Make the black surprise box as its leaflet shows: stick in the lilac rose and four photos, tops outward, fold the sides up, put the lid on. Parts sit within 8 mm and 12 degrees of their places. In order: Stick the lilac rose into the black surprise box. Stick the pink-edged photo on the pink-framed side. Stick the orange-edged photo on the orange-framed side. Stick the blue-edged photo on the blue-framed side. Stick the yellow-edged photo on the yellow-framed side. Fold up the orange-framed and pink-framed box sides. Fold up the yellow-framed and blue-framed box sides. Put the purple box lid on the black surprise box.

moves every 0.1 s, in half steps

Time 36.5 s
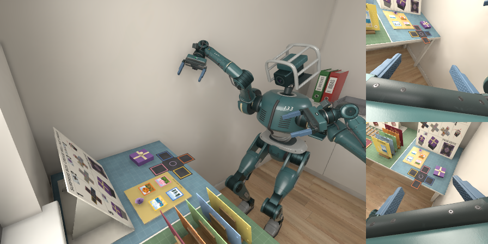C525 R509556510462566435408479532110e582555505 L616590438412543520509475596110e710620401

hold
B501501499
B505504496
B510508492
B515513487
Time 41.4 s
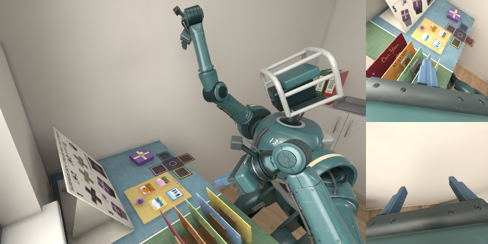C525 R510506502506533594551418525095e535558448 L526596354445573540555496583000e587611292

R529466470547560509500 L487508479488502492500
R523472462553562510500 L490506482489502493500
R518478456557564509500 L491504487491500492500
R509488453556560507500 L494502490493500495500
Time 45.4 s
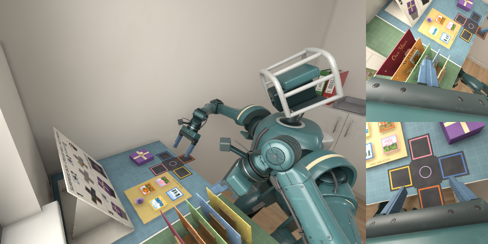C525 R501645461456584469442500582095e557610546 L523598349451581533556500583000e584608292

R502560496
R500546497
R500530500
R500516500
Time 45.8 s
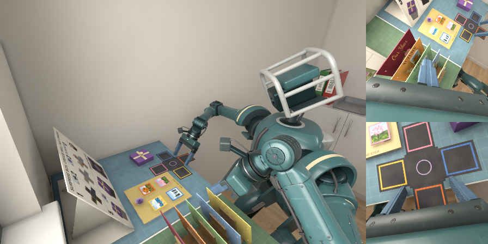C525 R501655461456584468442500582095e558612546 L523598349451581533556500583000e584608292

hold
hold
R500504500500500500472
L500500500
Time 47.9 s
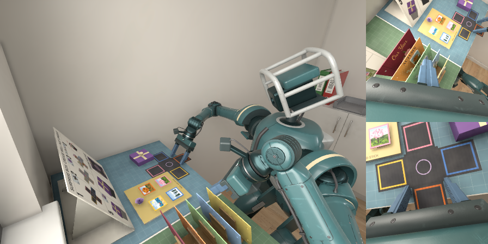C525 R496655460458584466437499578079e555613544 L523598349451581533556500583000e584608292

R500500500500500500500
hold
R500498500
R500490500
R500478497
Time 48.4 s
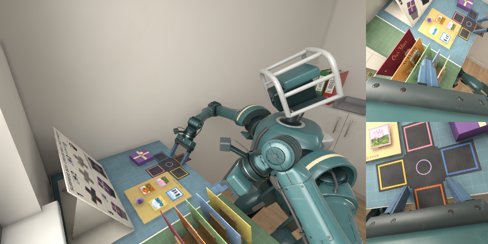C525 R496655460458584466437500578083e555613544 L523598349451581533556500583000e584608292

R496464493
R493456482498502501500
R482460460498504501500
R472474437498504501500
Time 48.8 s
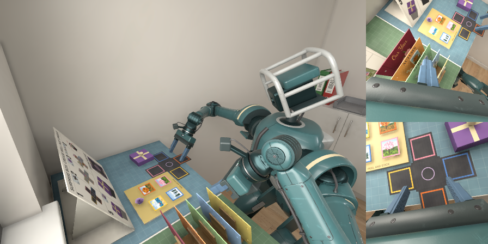C525 R494646455457584466438500579083e550613541 L523598349451581533556500583000e584608292

R461486420497506503500
R457494410497508505500
R456498406497508505500
R456496406497508505500
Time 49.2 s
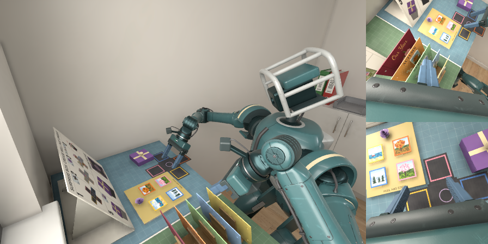C525 R485645437453582467442500582083e533618524 L523598349451581533556500583000e584608292

R458496407498508504500
R458496407498508504500
R456498406497508505500e457500410
R455498407497508505500e463494408
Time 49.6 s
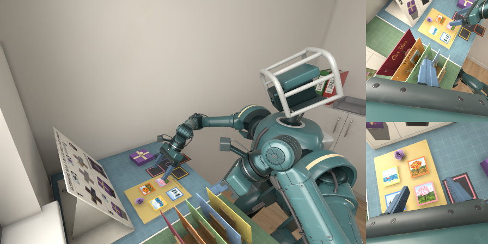C525 R477644420450580468446500584083e522620504 L523598349451581533556500583000e584608292

R455496407497508505500
R458496407497508505500
R460498413497508505500
R462496422497506505500
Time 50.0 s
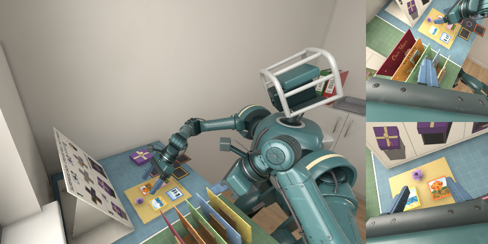C525 R467643398445578470452500588083e517618484 L523598349451581533556500583000e584608292

R471498441498504504500
R480500462
R490500482498502501500
hold
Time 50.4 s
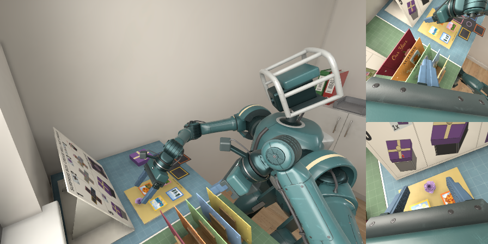C525 R462643388443577471454499589083e516617474 L523598349451581533556500583000e584608292

hold
hold
hold
R492514499500498500481
R484528500
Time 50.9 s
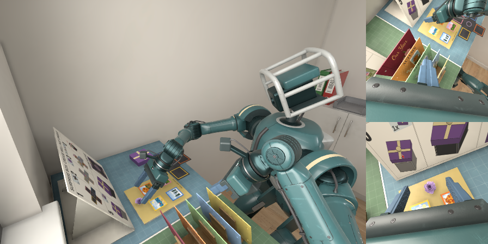C525 R462644388443576471454500589077e516617474 L523598349451581533556500583000e584608292

R486540499
R492542499
R497534500
R500518500
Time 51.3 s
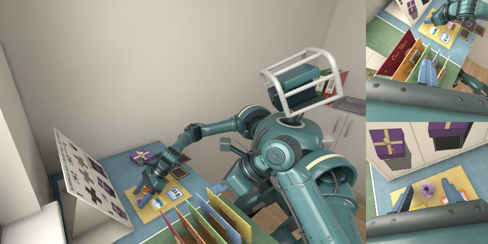C525 R460652388443577471454500589064e517621474 L523598349451581533556500583000e584608292

R500506500
hold
hold
hold
R500500500500500500464
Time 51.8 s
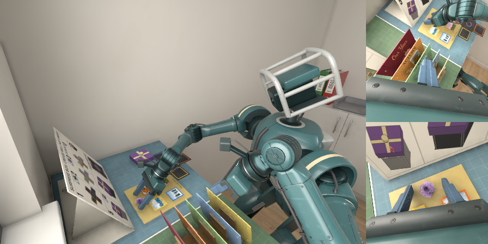C525 R460653388443576470454500589064e517621474 L523598349451581533556500583000e584608292

hold
hold
hold
hold
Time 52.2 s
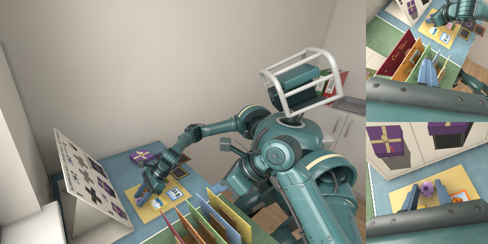C525 R460653388443576470454500589033e517621474 L523598349451581533556500583000e584608292

hold
hold
hold
R500494500
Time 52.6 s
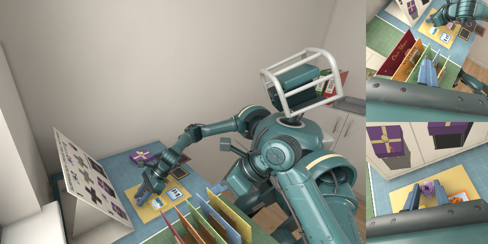C525 R460653388443576471454500589031e517621474 L523598349451581533556500583000e584608292

R500484500
R502470506
R509458516
R518460537
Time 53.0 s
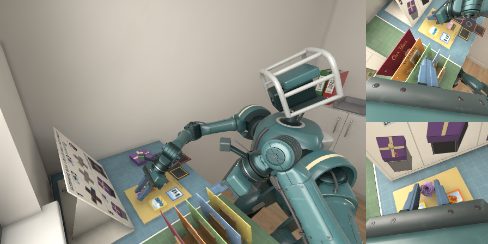C525 R461646391443576470454500589031e517619475 L523598349451581533556500583000e584608292

R528474560
R536490582
R542500593499498498500
R545504596
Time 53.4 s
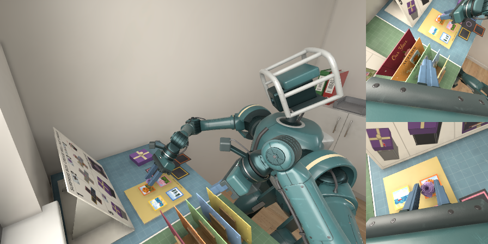C525 R469644408443576469453500588031e518620492 L523598349451581533556500583000e584608292

R545504599
R547504599502498499500
R547504599
R545504599
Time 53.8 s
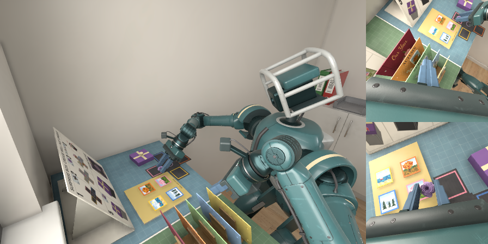C525 R479644429443576469452500588031e527621514 L523598349451581533556500583000e584608292

R545506599
R545504596500498497500e571478592
R542504593e578470588
R535504578
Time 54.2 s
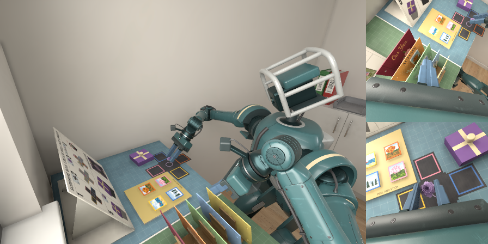C525 R488645449444577469452500588031e542617534 L523598349451581533556500583000e584608292

R524502553
R515502530
hold
hold
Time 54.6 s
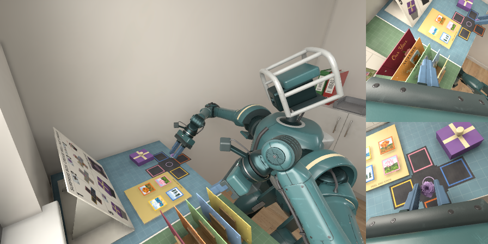C525 R491645454444577469452501588031e550614540 L523598349451581533556500583000e584608292

R500500500
hold
R493508498
R485522492
R477536488501500502500
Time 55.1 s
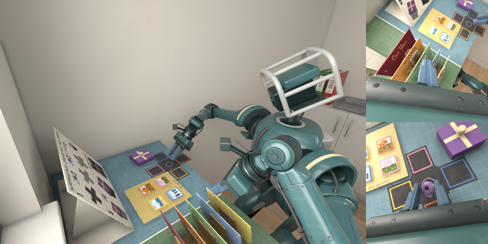C525 R489648453444577469452500588031e549615539 L523598349451581533556500583000e584608292

R473542486
R478536490
R490524495
R497510500
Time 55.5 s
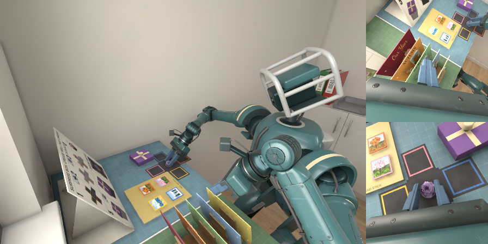C525 R485654452444577469452500588031e546619537 L523598349451581533556500583000e584608292

R500504500
hold
hold
R500504500500498500519
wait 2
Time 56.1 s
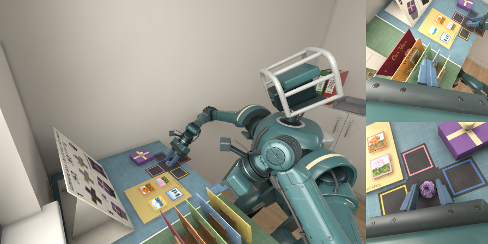C525 R485655452444576469451500587044e547619537 L523598349451581533556500583000e584608292

hold
hold
hold
R500488500
R500470500
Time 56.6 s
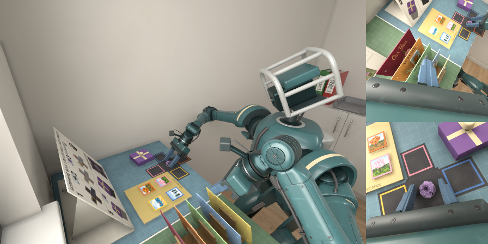C525 R485654452444576468451500587050e547619537 L523598349451581533556500583000e584608292

R500462500
R500472500
R506484492
R516492479
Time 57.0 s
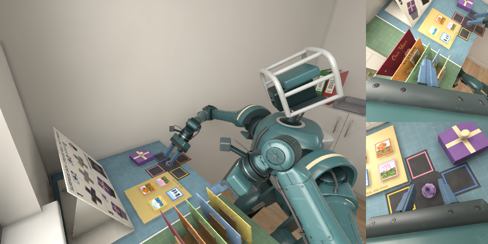C525 R486648451444576469451500587050e545617537 L523598349451581533556500583000e584608292

R521498472
R521506472
R513510481
R506514492
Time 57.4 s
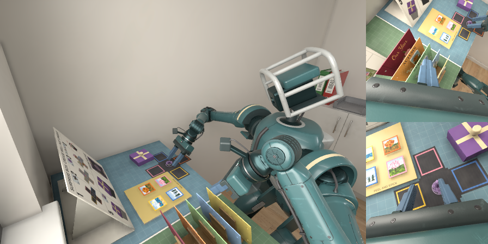C525 R490649446444576469451500587050e543619534 L523598349451581533556500583000e584608292

R502514499
R500512500
R500508500
hold
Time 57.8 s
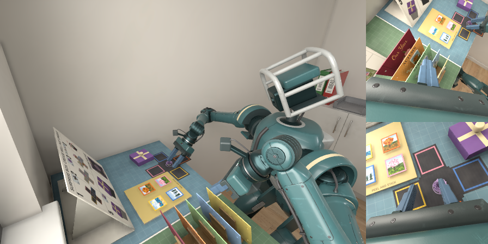C525 R490651446443576468451499587050e543620534 L523598349451581533556500583000e584608292

hold
R500498497500504497526
R498490494500510497500
R493482485499522498500e467502468
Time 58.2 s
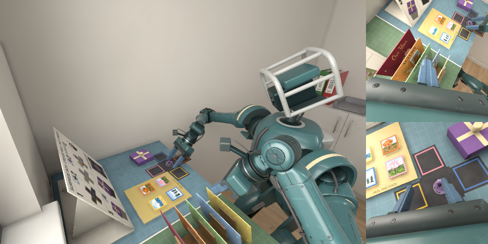C525 R489649445443577472456500590067e541620532 L523598349451581533556500583000e584608292

R491480477500536500500e448504445
R487486466500550497500
R485494460500560497500
R486496456500564497500e433502384
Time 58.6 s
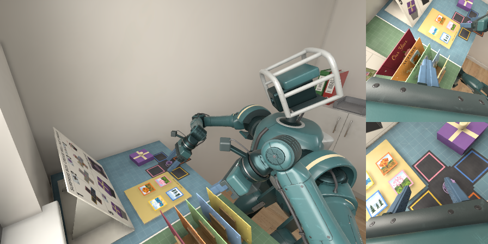C525 R486647437437578495492500600076e529623516 L523598349451581533556500583000e584608292

R489496457500566497500e438472384
R489494457500566497500e448452389
R489496457499564498500e459444390
R491496458499564498500e471444398
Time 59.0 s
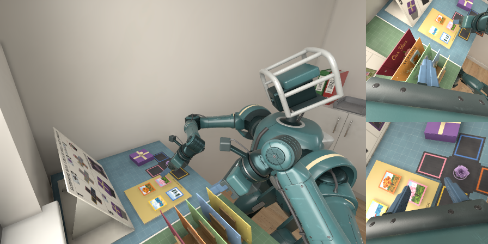C525 R484647428444579524539500592076e517614492 L523598349451581533556500583000e584608292

R491496458499564498500e481446395
R493494458497562500500e491444403
R495496460497556500500e498448412
R495496470497542500500e502466435
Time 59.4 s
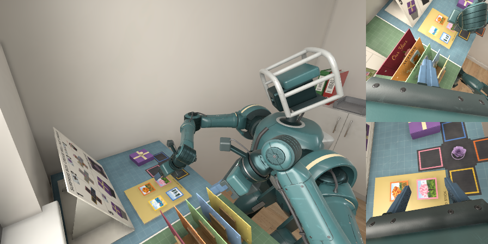C525 R482646421458579544572500570076e515603471 L523598349451581533556500583000e584608292

R497498481497526500500e505480459
R499500493499512498500
hold
hold
hold
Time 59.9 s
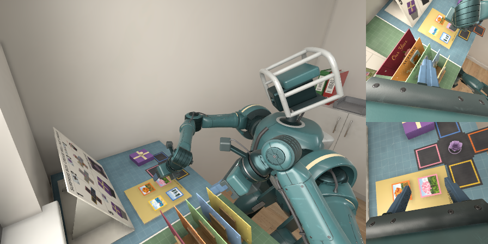C525 R482645418464580548580500560076e515600466 L523598349451581533556500583000e584608292

R495512504e500494503
R492526509e499490508
R492532515e499486511
R493534514498498501500e499486511
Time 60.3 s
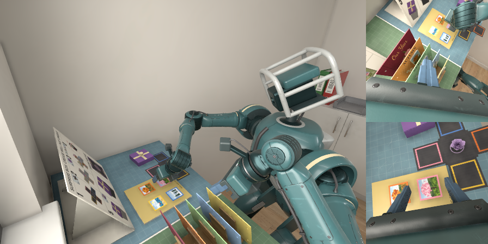C525 R481650420464580548580500560076e515599467 L523598349451581533556500583000e584608292

R495526507e500492506
R498514501e500494500
hold
hold
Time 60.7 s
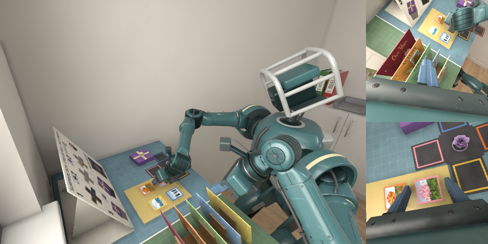C525 R481654421463580547579501561076e515597468 L523598349451581533556500583000e584608292

hold
R500500500500500500475
hold
hold
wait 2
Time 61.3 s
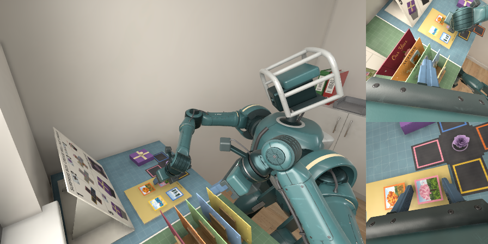C525 R480654421463580547579501561061e515597468 L523598349451581533556500583000e584608292

hold
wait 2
R500496500
R500488500e502482499
R498474501e503468500
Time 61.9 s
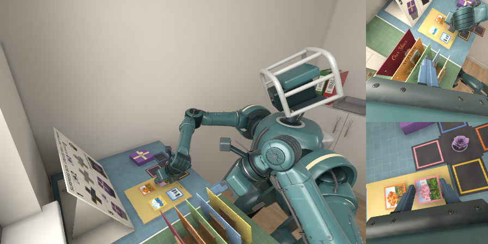C525 R480653421463580547579501561055e515596468 L523598349451581533556500583000e584608292

R497462505e504458502
R491460518e506450513
R483468536502498499500e508442525
R476480552e507454539
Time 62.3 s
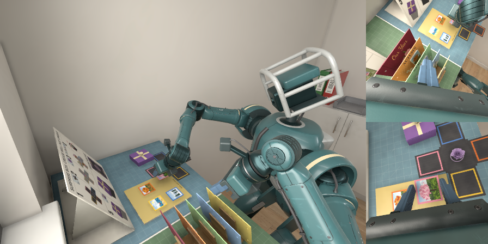C525 R479645425463580547579500562055e517585470 L523598349451581533556500583000e584608292

R473492560500496500500e503476550
R476500555
R481500540
R488500523
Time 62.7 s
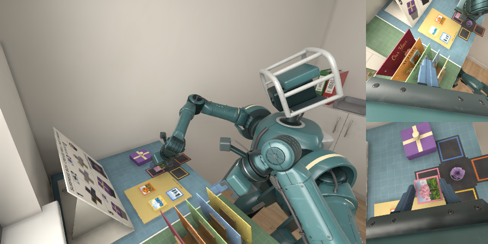C525 R474644436462580546578500563055e517582479 L523598349451581533556500583000e584608292

R495500510502500499500
hold
hold
R495516507
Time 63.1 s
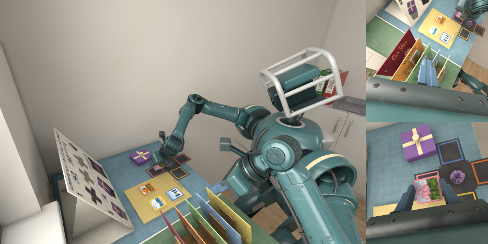C525 R473644437463580547578499563055e517582480 L523598349451581533556500583000e584608292

R489532515
R484544521500498503500
R483544520
R490534513
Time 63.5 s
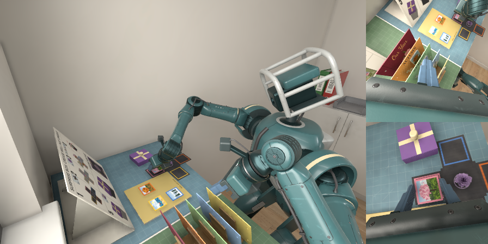C525 R470653441461580547577500564055e516586482 L523598349451581533556500583000e584608292

R495518504
R500508500
hold
hold
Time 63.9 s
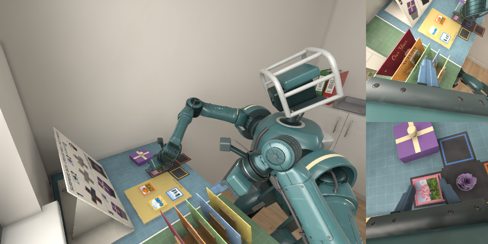C525 R470655441461580546577500564055e516588483 L523598349451581533556500583000e584608292

hold
R500500500500500500510
R500500500500500500509
hold
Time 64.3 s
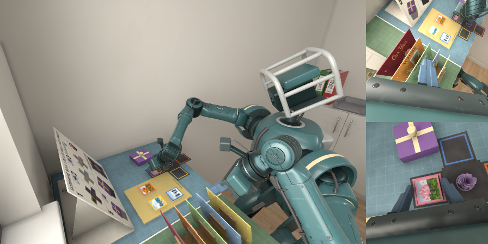C525 R470655441461580546577500564064e516588483 L523598349451581533556500583000e584608292

hold
R500496500
R500492500
R500488500
R500486500
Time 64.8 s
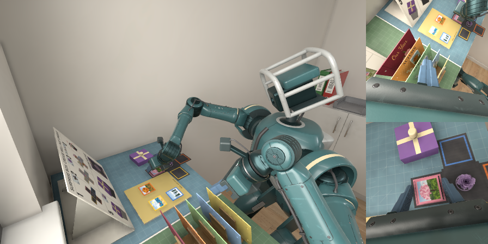C525 R470654441461580547577500564064e516587483 L523598349451581533556500583000e584608292

R491486492
R475492480
R468500472
R469506473
